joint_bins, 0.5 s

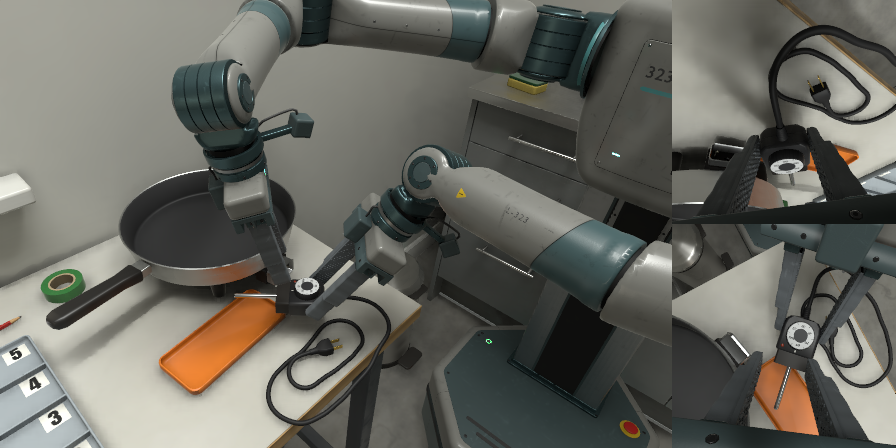R joints 99 50 -102 87 108 -92 73, 607 -351 125, -21 11 -97, 59 80 -4, 50. L joints 80 -8 -91 89 51 -69 57, 574 -303 66, 39 -41 -82, 72 69 0, 54. Torso joints 645. Camera 923 33 562, -60 -53 -60, -68 73 4

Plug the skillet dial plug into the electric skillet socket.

128 113 117 102 127 91 58 80 125 154 122 157 146 157 74 87 128
